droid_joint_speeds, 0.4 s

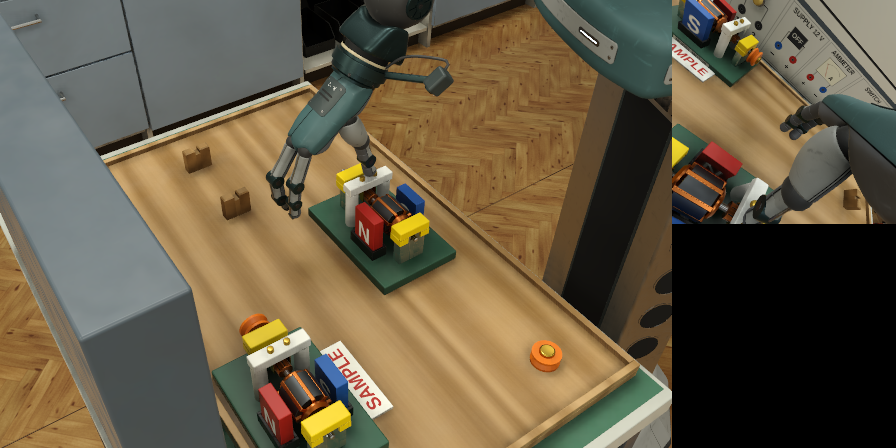R joints -17 32 131 -16 0, 484 146 100, -6 -2 -100, 95 29 -6, 94, tips 14 -11 123, 24 98 125, 6 99 125. Torso joints 751. Base. Camera 630 792 665, -17 -71 -69, -97 24 -1

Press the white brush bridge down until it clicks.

[0.00, -0.20, 0.05, 0.15, 0.00, 0.26, 0.002, 0.009, 0.001, 0.000, 0.000, 0.000, 0.000, 0.000, 0.000, 0.001, -0.001, 0.000, 0.000]
